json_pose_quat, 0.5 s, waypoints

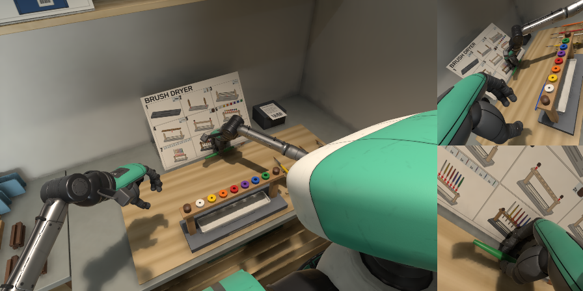R 717 -71 33, 0 0 -100, 100 -2 0, 9, tips 15 34 124, 23 57 125, 6 59 125, -10 40 60, -20 39 54. L 442 244 250, 0 -24 -97, -70 70 -17, 33, tips 15 -23 125, 24 -71 126, 6 -71 126, -10 -40 66, -22 -39 60. Base. Camera -1 247 763, 68 -30 -66, -44 -89 -5
{"right": {"position": [0.717, -0.071, 0.033], "rotation": [0.001, -0.714, -0.700, -0.001], "gripper": 0.009, "thumb": [0.015, 0.034, 0.124], "index": [0.023, 0.057, 0.125], "middle": [0.006, 0.059, 0.125], "ring": [-0.010, 0.040, 0.060], "little": [-0.020, 0.039, 0.054]}, "left": {"position": [0.442, 0.244, 0.250], "rotation": [0.045, 0.373, -0.920, 0.112], "gripper": 0.033, "thumb": [0.015, -0.023, 0.125], "index": [0.024, -0.071, 0.126], "middle": [0.006, -0.071, 0.126], "ring": [-0.010, -0.040, 0.066], "little": [-0.022, -0.039, 0.060]}, "base": [0.000, 0.000, 0.000]}

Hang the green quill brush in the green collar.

{"right": {"position": [0.709, -0.072, 0.050], "rotation": [0.017, -0.708, -0.706, -0.016], "gripper": 0.000, "thumb": [0.017, 0.049, 0.119], "index": [0.022, 0.050, 0.123], "middle": [0.006, 0.052, 0.122], "ring": [-0.010, 0.041, 0.057], "little": [-0.020, 0.040, 0.052]}, "left": {"position": [0.441, 0.244, 0.250], "little": [-0.021, -0.039, 0.060]}}
